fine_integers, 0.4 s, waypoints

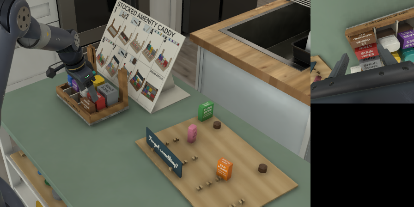R 565 317 113, 26 0 -96, 0 100 0, 72. Base. Camera -37 -793 963, 51 63 -59, 78 -63 0
56482,31657,11274,33,28744,-40,7166,0,0,0

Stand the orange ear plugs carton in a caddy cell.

60720,17933,13141,-494,29292,-21,7166,-2,8,-1
